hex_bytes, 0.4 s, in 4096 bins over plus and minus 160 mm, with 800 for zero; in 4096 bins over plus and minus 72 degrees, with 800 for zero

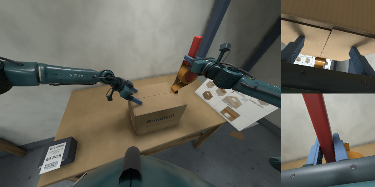R 250 175 486, -26 -1 97, 97 3 26, 22. L -18 371 402, 66 73 19, -27 0 96, 94. Base. Head -4 41. Camera 599, 0 66 75, 100 0 0

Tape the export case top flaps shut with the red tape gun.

7F36CC7F27FD8027AAFC9800800800800800800254800800800800800
